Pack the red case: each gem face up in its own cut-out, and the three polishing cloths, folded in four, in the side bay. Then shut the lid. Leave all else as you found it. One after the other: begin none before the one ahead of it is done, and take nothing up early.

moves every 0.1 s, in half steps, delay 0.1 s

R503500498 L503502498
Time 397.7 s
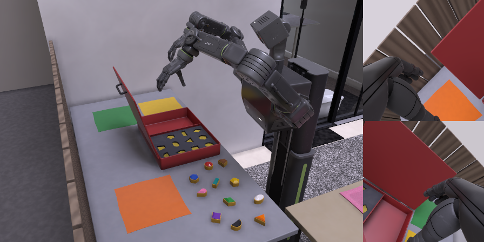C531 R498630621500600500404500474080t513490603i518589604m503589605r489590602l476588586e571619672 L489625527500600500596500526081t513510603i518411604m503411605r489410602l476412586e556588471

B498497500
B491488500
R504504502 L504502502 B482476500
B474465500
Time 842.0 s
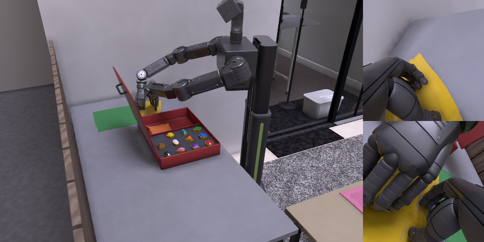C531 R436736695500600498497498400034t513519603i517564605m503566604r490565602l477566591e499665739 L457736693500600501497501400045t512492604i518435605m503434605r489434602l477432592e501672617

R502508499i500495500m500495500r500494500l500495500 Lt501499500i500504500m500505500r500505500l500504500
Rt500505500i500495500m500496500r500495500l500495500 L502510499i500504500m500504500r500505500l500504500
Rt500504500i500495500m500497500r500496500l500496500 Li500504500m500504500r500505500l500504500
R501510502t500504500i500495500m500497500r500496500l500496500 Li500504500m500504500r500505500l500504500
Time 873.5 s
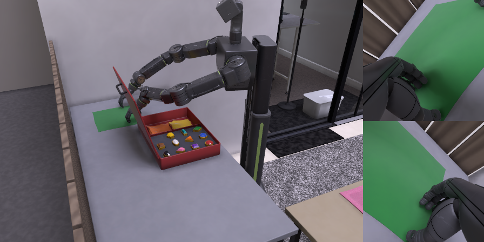C531 R409735698499600499407499464045t513510604i517568606m503568605r489569602l477570592e494660731 L426735653499600500599501511046t513490604i518431605m503431605r489432602l477429592e498670600

hold
hold
hold
L500500497
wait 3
R503502500
R503506500 L503504498
R503510500 L503506498
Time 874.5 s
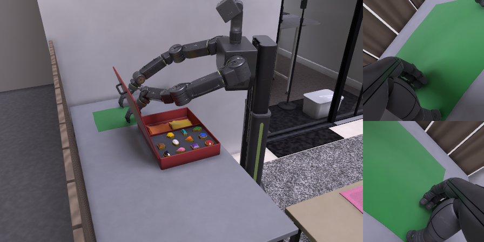C531 R409735698499600499407499464045t513510604i517568606m503568605r489569602l477570592e494660731 L426735652499600500599501511046t513490604i518431605m503431605r489432602l477429592e498670600

R502510499 L504508499
R502510499 L503508500
R502508499 L503508500
R504508499
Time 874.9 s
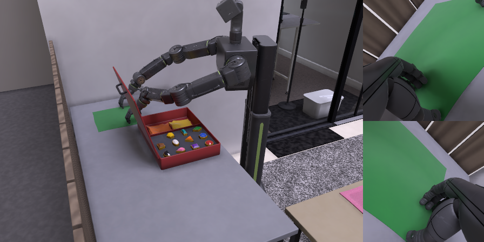C531 R409736698499600499407499464045t513510604i517568606m503568605r489569602l477570592e494661730 L426736652499600500599501511046t513490604i518431605m503431605r489432602l477429592e498671600

R507506502 L506508501t500500501
R511506504 L511508504
R519506509 L519506509
R526504511 L526506511
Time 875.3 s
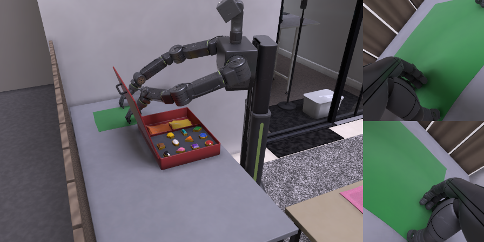C531 R410736699499600499407499464044t513511604i517568606m503568605r489569602l477570592e494660732 L427736653499600500599501511044t512488605i518431605m503431605r489432602l477429592e498671600

R535504514t500498501 L533506515
R540504518 L540506518t501503500
R546506518m501500500 L546506518
R549506519 L547506517t501503500
